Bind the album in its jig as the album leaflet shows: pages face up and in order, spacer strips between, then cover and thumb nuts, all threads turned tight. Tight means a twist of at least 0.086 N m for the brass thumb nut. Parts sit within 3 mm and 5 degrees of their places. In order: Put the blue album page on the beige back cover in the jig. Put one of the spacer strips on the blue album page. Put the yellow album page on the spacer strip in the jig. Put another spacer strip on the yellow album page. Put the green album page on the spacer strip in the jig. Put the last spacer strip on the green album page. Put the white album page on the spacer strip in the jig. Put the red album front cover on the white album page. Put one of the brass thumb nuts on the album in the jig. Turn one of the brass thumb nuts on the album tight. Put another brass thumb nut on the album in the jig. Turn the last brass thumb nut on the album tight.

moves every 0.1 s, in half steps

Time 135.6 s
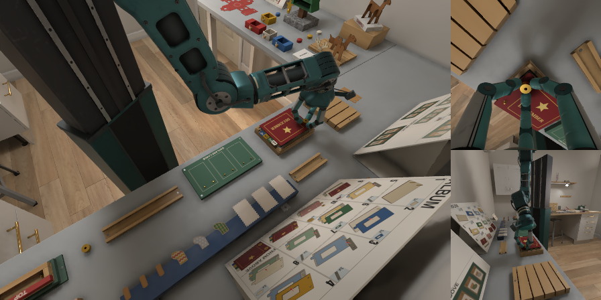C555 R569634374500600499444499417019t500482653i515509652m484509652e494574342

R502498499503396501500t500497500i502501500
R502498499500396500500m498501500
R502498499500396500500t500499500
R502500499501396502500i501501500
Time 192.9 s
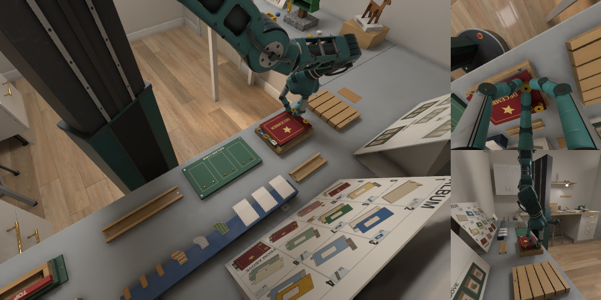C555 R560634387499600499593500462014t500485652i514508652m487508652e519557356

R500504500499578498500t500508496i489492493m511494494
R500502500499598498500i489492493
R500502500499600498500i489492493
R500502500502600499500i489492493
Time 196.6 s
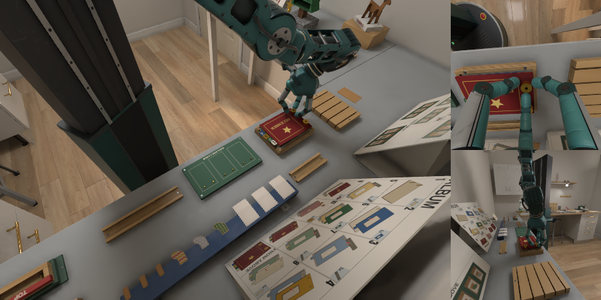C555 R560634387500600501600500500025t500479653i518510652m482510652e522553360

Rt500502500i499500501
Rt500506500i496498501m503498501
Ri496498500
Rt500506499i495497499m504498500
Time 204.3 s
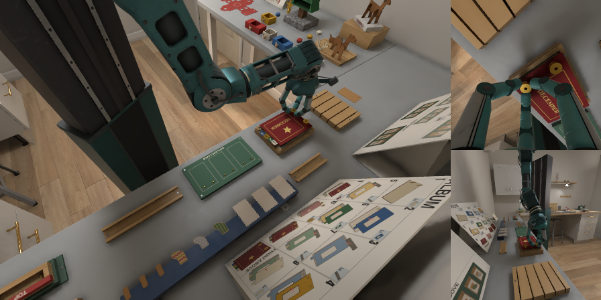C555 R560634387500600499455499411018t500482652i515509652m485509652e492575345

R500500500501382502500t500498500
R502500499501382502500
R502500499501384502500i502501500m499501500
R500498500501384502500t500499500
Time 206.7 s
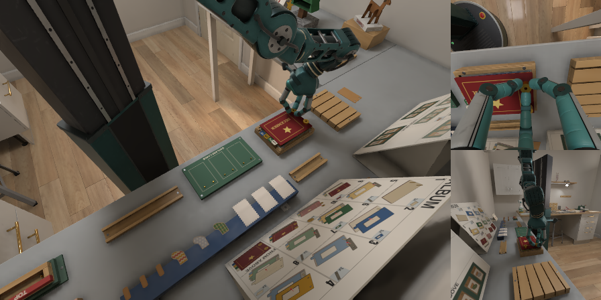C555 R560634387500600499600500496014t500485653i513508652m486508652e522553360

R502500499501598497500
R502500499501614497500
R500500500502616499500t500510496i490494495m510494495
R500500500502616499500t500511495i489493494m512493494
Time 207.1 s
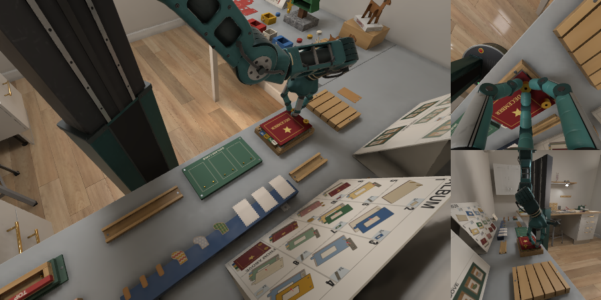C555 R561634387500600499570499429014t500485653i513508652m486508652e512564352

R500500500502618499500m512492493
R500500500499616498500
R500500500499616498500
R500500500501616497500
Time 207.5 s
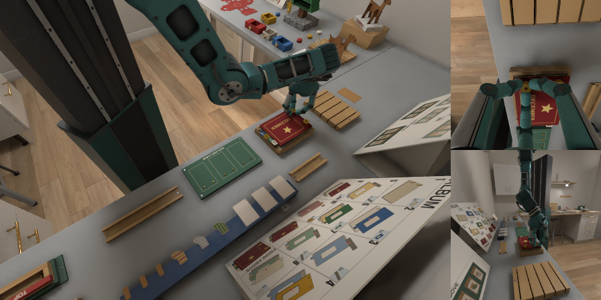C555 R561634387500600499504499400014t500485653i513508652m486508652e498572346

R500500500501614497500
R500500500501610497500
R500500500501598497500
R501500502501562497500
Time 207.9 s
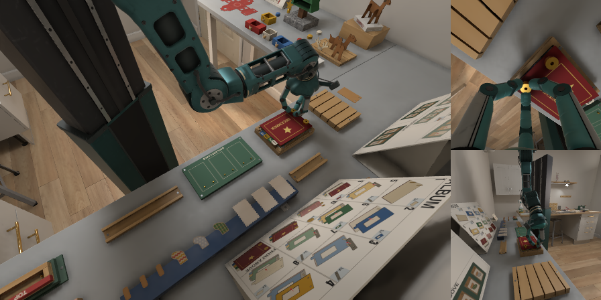C555 R561634387500600500431500427014t500485653i513508652m486508652e488576345

hold
Rt500509496i490494494m510493495
Rt500510496i488493493m511493494
Rt500508497i490494495m509494496
R500500500t500503499i497498499m503498499
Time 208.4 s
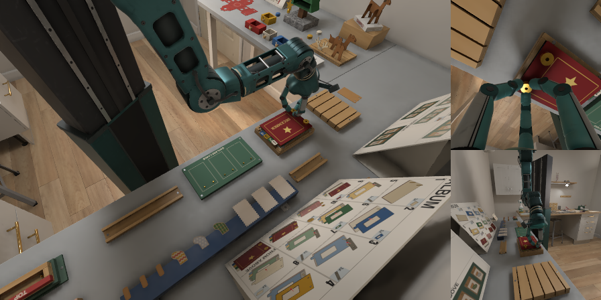C555 R561634387501600500419501441014t500486653i514508652m486508652e488576346

R500500500501492502500t500499500i501500500m499500500
R499502498499460503500t500498500
R499502498499424503500t500498499i501501499m499501499
R500502500500406500500t500498499i502501499m498501499
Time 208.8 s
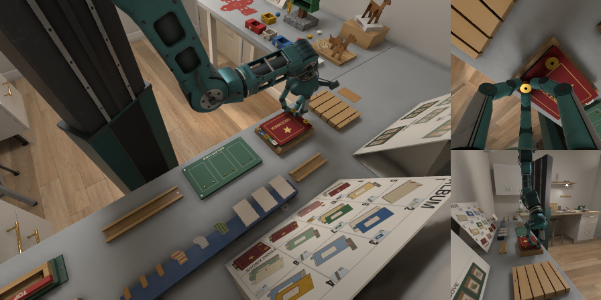C555 R560634387500600499432500427017t500483653i515509653m485509653e490575345

R501500502503400501500t500497499i503502500
R500500500501400502500m498501500
R502498499500400500500t500498500
R502498499500400500500
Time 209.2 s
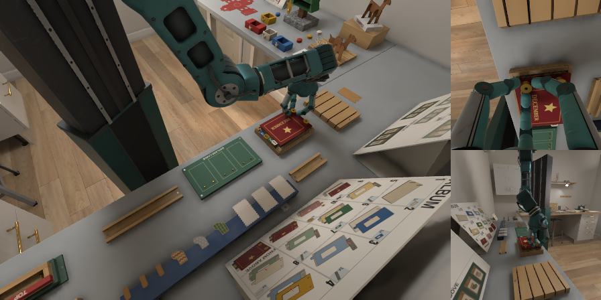C555 R560634387500600500495500400023t500480652i518510652m483510652e499572346

R502498499501400502500
R503500501501400502500
R501500502500400500500
R500500500498400501500
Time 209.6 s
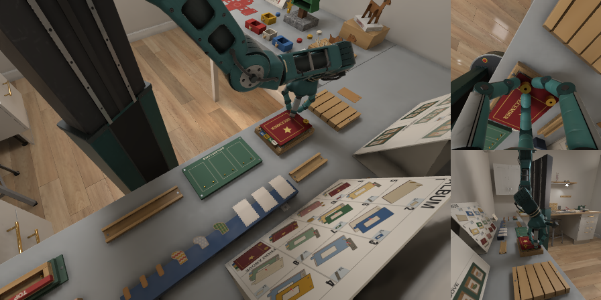C555 R561634387501600500563500422024t500480652i518510652m483510652e512564351

R500498500498400501500
R500498500499402503500
R501498502501408502500
R500498500501440502500
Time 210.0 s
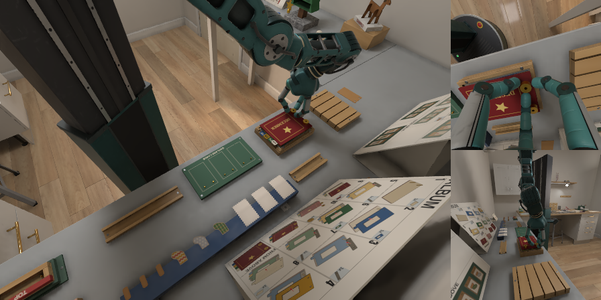C555 R561634387500600500599500490024t500480652i518510652m483510652e522554359

R498498501
hold
hold
Rt500502500i498499500m501499500
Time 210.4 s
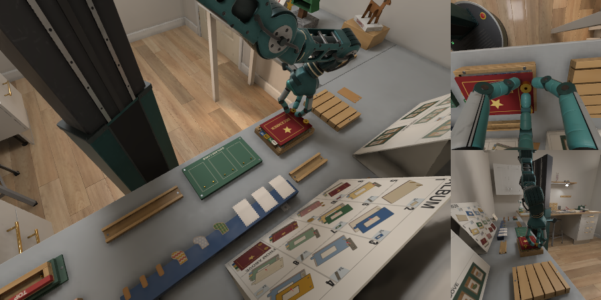C555 R560634387500600500600500500024t500480652i518510652m483510652e522552361

Rt500504500i496498500m503498500
Rt500504500
Rt500504500i496498500m503498500
Rt500504500i496498500m499500500
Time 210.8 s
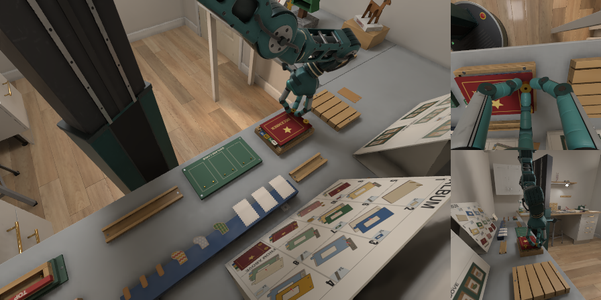C555 R560634387500600500600500500017t500484653i515508653m485509652e522552361

Rt500501500i499499500m501500500
Rt500504498i494497497m506497497
Rt500506496i491495494m510494495
R502502499500506500500t500505497i493496495m508496496
R502500499499540498500t500506497i492496496m508496496
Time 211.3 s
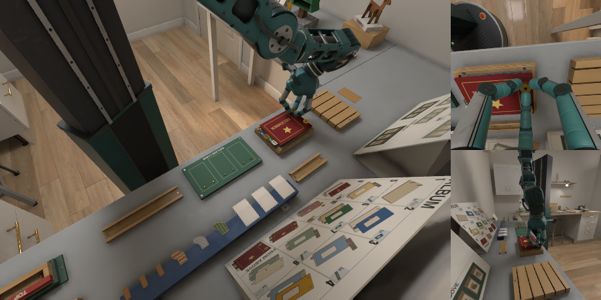C555 R560634387500600500600500499015t500484652i513508652m486508652e522552360

R500500500499576498500m507496497
R500500500500594500500
R500500500502600499500t500507497i492495496m508495496
R500500500502600499500t500508497i490494495m510494495
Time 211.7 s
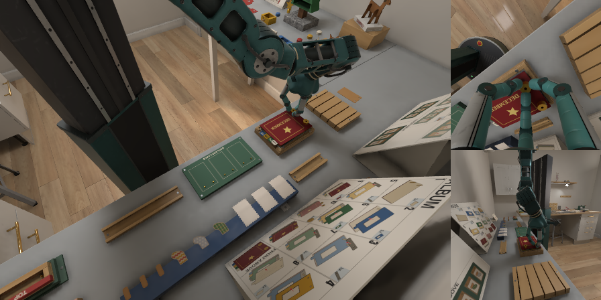C555 R561634387500600499581499441014t500484652i513507652m486508652e515561353

R500500500502600499500t500509496i489494494m511493494
R500500500500600500500
R498500501499600498500
R498500501499600498500
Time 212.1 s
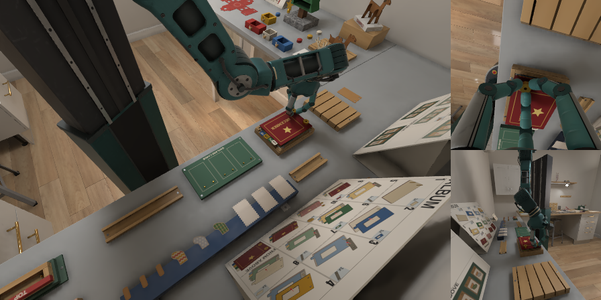C555 R561634387500600499530499405014t500485652i513507652m486508652e503570348

R498500501502600499500
R500500500502600499500
R500500500499600498500
R500500500499598498500
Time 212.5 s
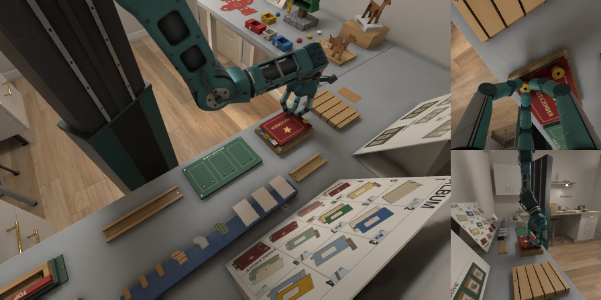C555 R561634387500600500460500408014t500485652i513507652m486508652e492575345

R500500500499592498500
R501500502501560497500
hold
R501500502500504500500
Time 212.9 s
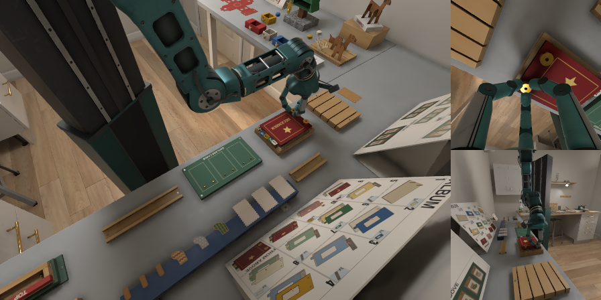C555 R561634387501600500419501441014t500485652i513508652m486508652e488576345

hold
hold
Rt500506497i492495496m508495496
R500500500500492500500t500502499i497498499m503498499
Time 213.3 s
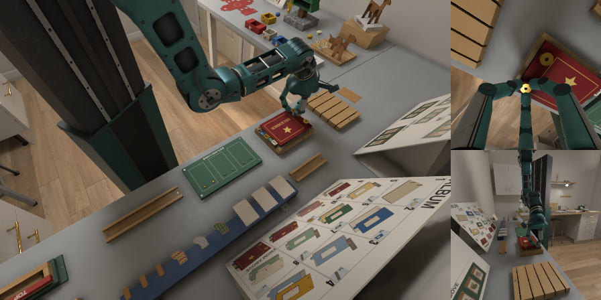C555 R561634387501600500419500441014t500485652i513508652m486508652e488576346

R500500500501456502500t500499500i501500500m499500500
R500502500499418503500t500499500m499501500
R500502500499394503500t500498500i501501500m498501500
R500500500501388502500t500498500i502501500m498501500
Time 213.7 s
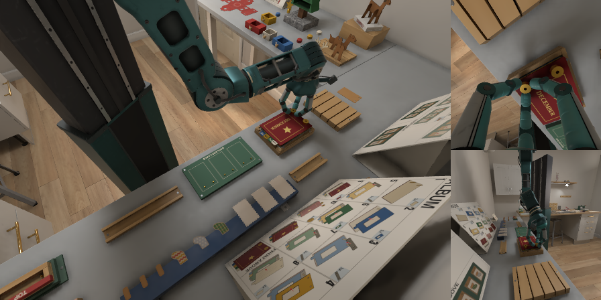C555 R560634387500600499456499410018t500483652i515508652m485509652e492575345

R500500500503384501500
R500500500501382502500
R500498500501382502500t500499500i502501500
R502498499501384502500
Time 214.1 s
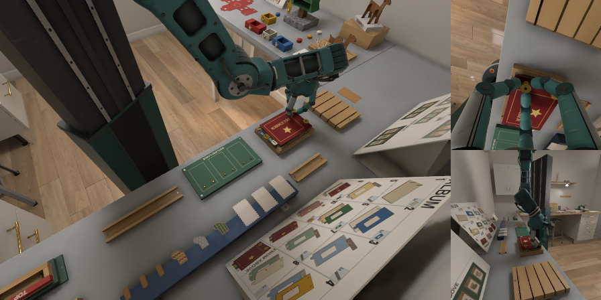C555 R560634387501600500547500412022t500481652i517510652m483510652e505569348

R502500499501384502500t500499500m499501500
R501500502498384501500t500499500
R501498502498382501500
R500498500498386501500
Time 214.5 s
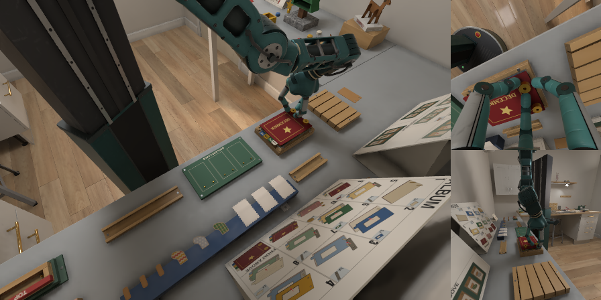C555 R561634387501600500597499475024t500480652i518510652m482510652e518558356

R497498499499420503500
hold
hold
R500498500500500500500
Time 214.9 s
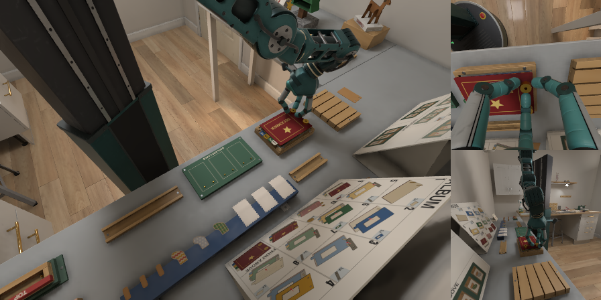C555 R560634387500600500600500500024t500480652i518510652m482510652e522553361

hold
Rt500501500i499499500m501500500
Rt500504500i496498500m504498500
Rt500504500
Rt500504500i496497500m504498500
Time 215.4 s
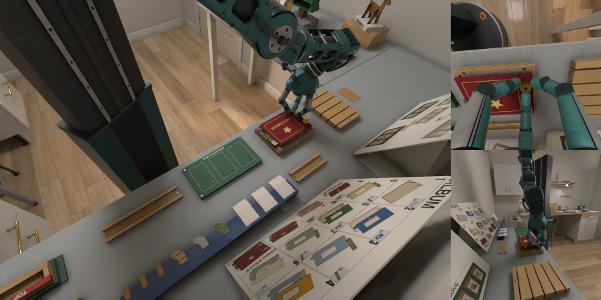C555 R560634387500600500600500500018t500483652i515509653m484509652e522552361

Rt500505500i496497500m504498500
Rt500501499i498499499m502499499
Rt500504497i493496496m506496496
Rt500508496i489494493m511494494
R500500500500502500500t500510496i488493493m512493494
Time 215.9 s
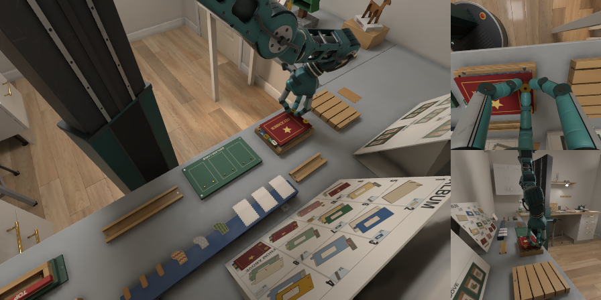C555 R560634387500600500600500500015t500484652i513508652m486508652e522552361

R502500499499538498500m511494494
R502500499499582498500
R499500498500610500500
R499500498502616499500
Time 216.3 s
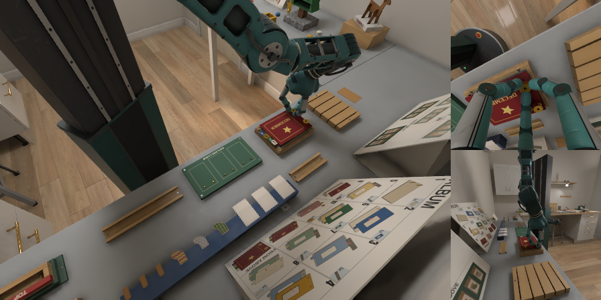C555 R561634387500600499593499463014t500484652i513507652m487508652e517559355

R499500498502616499500
R500500500501616497500
R500500500499616498500
R498500501500616500500
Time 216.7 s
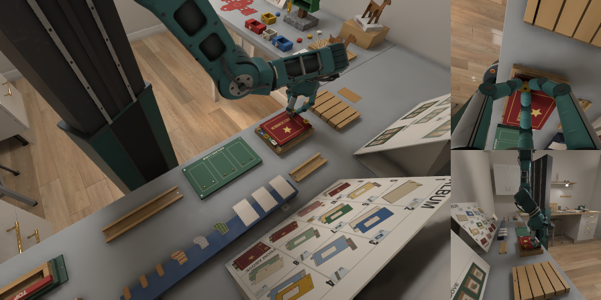C555 R561634387500600499535499406014t500484652i513507652m486508652e503570348

R498500501502618499500
R500500500501618497500
R500500500499612498500
R498500501499606498500
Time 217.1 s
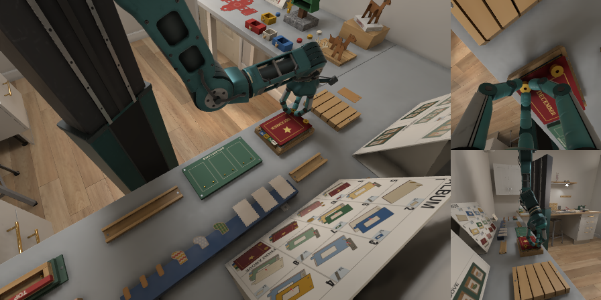C555 R561634387499600499445499416014t500484652i513507652m486508652e491575345

R501500502501580497500
R501500502501540497500
hold
hold
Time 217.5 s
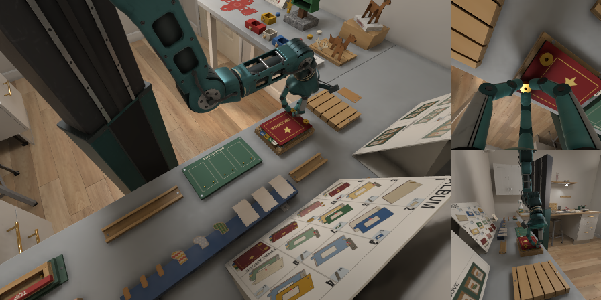C555 R560634387501600500419501441014t500485652i513507652m486508652e487576345

hold
Rt500505498i495496498m505496498
R501500502498492501500t500499500i499500500m501500500
R500500500499458503500i501500500m499500500
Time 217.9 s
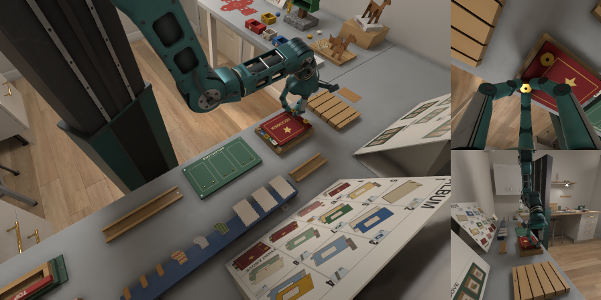C555 R560634387501600500420501440015t500484652i514508653m486508652e488576345

R500502500499418503500t500498500i501501500m499501500
R500502500501394502500t500498499i501501499m498501499
R500500500501386502500i502501499
R500500500501384502500t500498500m499501500
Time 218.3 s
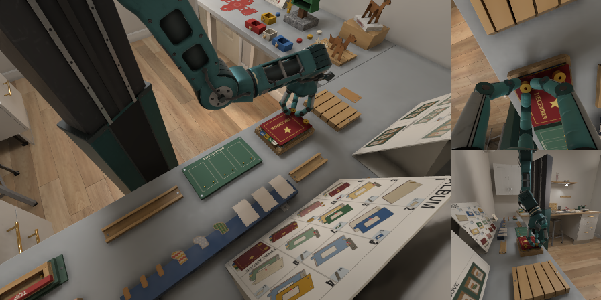C555 R560634387500600499475499403020t500481652i515509652m484509652e494574345

R501500502501382502500
R503500501501382502500i501501501m499501501
R502498499501382502500
R500498500501384502500
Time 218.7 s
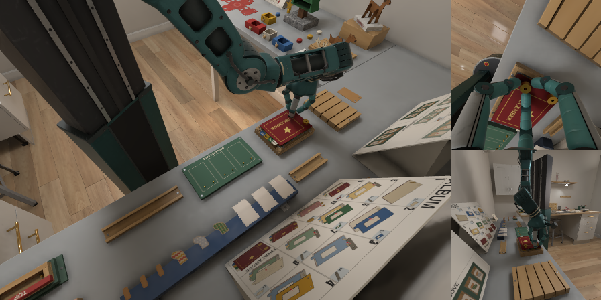C555 R561634387501600500564499423023t500480652i517510653m483510652e509566350

R500498500499384503500i501500500
R500498500498382501500
R500498500498386501500
R498498501499422503500
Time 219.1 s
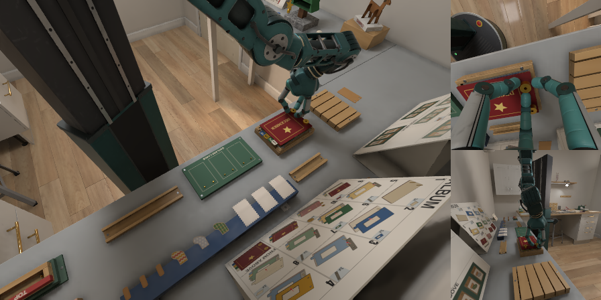C555 R561634387500600500600500493023t500480652i518510653m483510652e521555359

R498498501498466501500
hold
R499500498500500500500
hold
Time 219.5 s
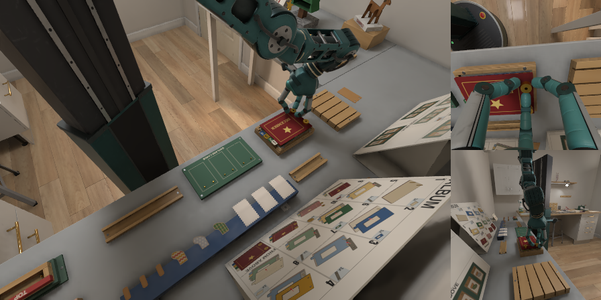C555 R560634387500600500600500500023t500480652i518510653m483510652e522553361

R502500499500500500500
hold
Rt500501500i498499500m501499500
Rt500505500i496497500m504498500
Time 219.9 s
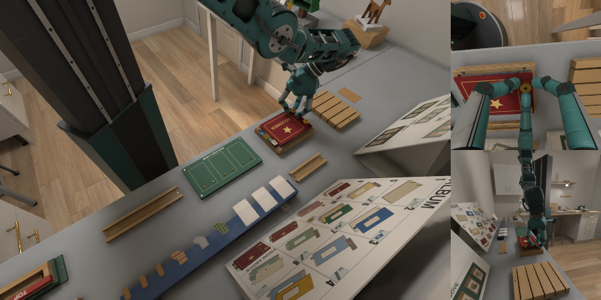C555 R561634387500600500600500500023t500480652i517510653m483510652e523552361

hold
Rt500505500i495497500m504497500
Rt500501500i499499500m501500500
Rt500504498i494497497m505497497
Rt500508496i490494494m510494494
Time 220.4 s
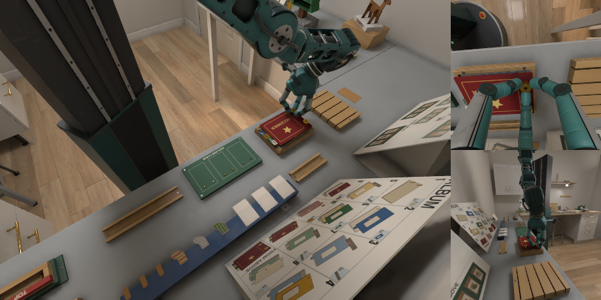C555 R561634387500600500600500500016t500484653i514508653m486508653e523552361

Rt500510495i487493493m513493493
R500500500500502500500i488493493
R500500500500538500500
R500500500499582498500m511494494
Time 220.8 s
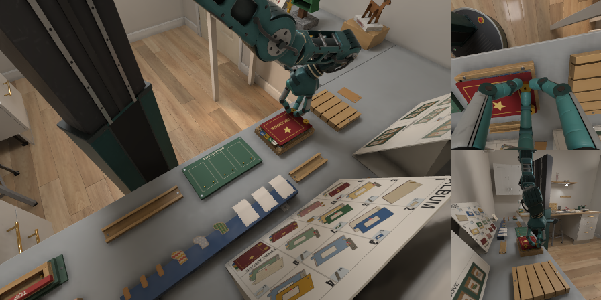C555 R561635387500600499598500482014t500484652i513507652m487508652e522553360

R500500500501610497500
R500500500502616499500
R500500500502616499500
R500500500500616500500
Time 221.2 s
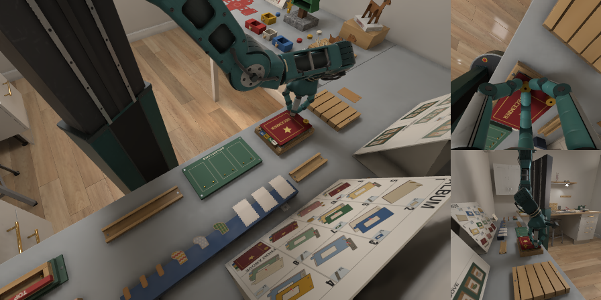C555 R561634387500600499554499416014t500484652i513507652m487508652e511565351

R500500500502616499500
R500500500501618497500
R498500501499618498500
R498500501499616498500
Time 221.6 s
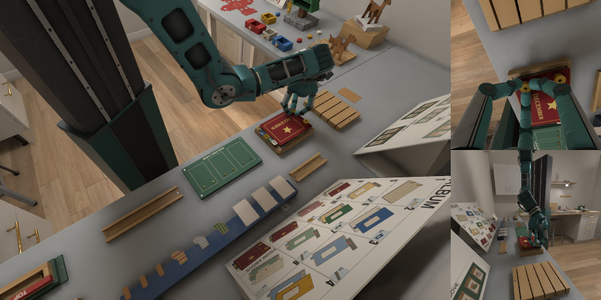C555 R560634387500600499473499404014t500484652i513507652m487508652e496573346

R500500500501612497500
R500500500501606497500
R501500502501580497500
R501500502499540498500
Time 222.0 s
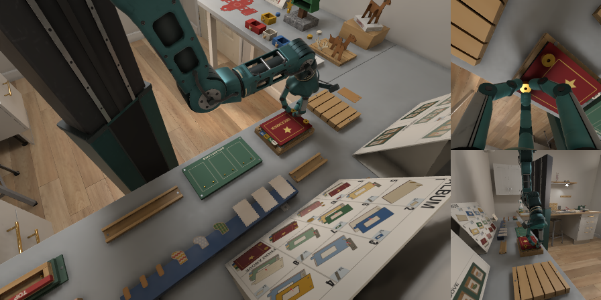C555 R560634387501600500420501440014t500485652i513508652m487508652e488576345

R501500502500512500500
hold
hold
Rt500505498i495496497m505496497
R501500502500492500500t500499500i499500500m501500500
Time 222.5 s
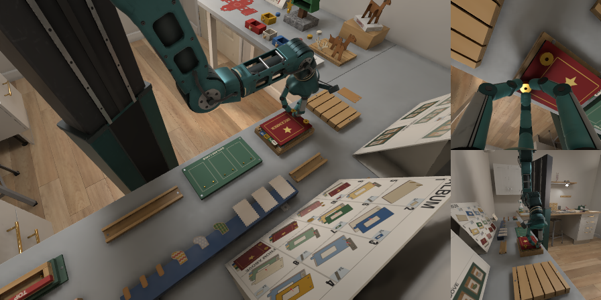C555 R560634387501600500419501441014t500484652i513508652m487508652e488576345

R500500500498458501500i501500500m499500500
R500500500499422503500t500498500i501500500m499501500
R500502500499398503500t500498500i501501500m498501500
R500500500501388502500t500498500i502501500m498501500
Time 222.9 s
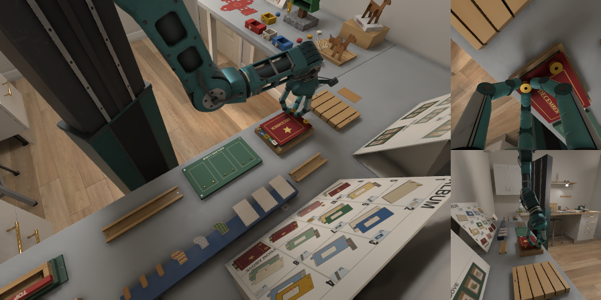C555 R560634387500600499454499411019t500482652i515509653m485509652e492575345

R500500500503384501500m498501500
R503498501503382501500t500499500
R502500499501384502500t500499500m499501500
R500500500499384503500
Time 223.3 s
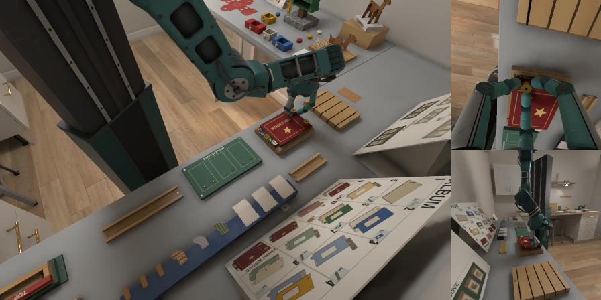C555 R561635387501600500535499406022t500480653i517510653m483510652e505569348

R500500500499384503500i501501500
R500498500498382501500
R500498500498384501500
R498498501499384503500m499500500
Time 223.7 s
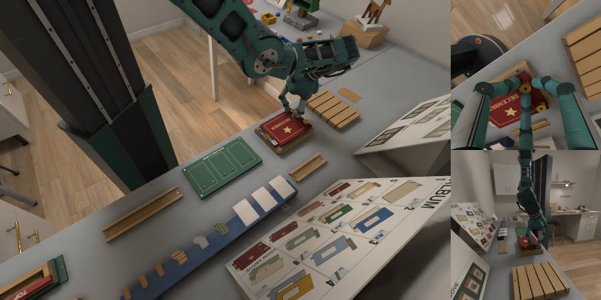C555 R561635387501600500593499463023t500480653i518510653m483510652e518558356

R498498501499416503500
R498498501501462502500
R499500498500492500500
hold
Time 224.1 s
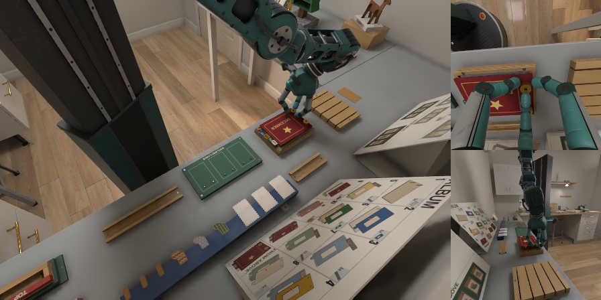C555 R560634387500600500600500500024t500480653i518510653m482510652e522553360

Rt500501500i498499500m501500500
Rt500505500i495497500m504498500
Rt500505500
Rt500505500i495497500m504498500
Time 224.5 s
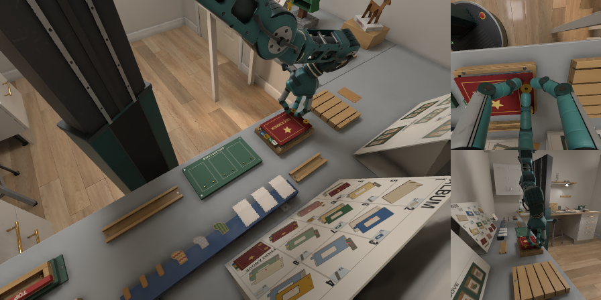C555 R560634387500600500600500500019t500483653i516509653m484509652e522553361

Rt500505500i500500499m501500500
Rt500503498i495497497m504497498
R500500500t500506496i490494494m509495495
Rt500509494i485492492m513492492
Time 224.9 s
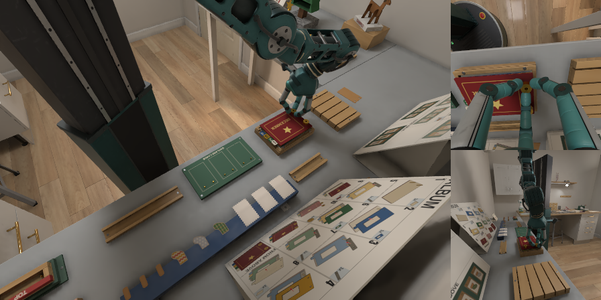C555 R560634387500600500600500500015t500485652i514508653m485508652e522553361

Rm512493493
R500500500500532500500t500509496i488493494
R502500499499578498500
R502498499499608498500
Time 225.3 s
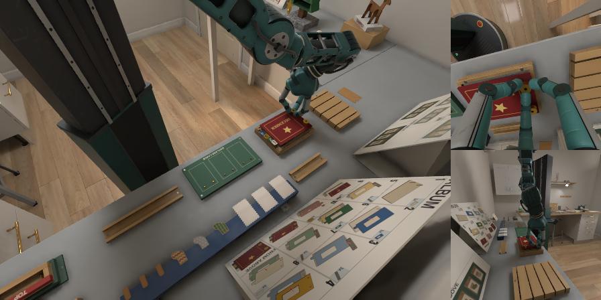C555 R561635387500600499597499475014t500485652i513507652m486508652e520556358

R499498498502616499500
R499500498502616499500
R500500500502618499500
R500500500500616500500
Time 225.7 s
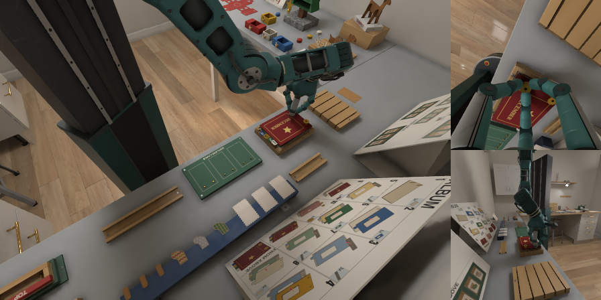C555 R561635387500600499555499417014t500485652i513508652m486508652e507567349

R498500501500616500500
R498500501499616498500
R497500499501616497500
R497500499501612497500
